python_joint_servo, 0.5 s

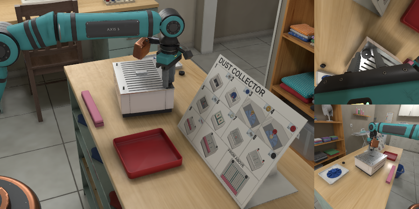R joints 34 20 71 0 89 -139, 723 -445 130, 0 0 -100, -97 -26 0, 36. Camera -144 -1240 775, 60 59 -54, 70 -71 1
arm.servo_j([0.592, 0.348, 1.241, 0.003, 1.553, -2.423])
arm.gripper.move(0.036)

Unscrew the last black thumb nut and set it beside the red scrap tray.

arm.servo_j([0.592, 0.345, 1.245, 0.002, 1.544, -1.369])
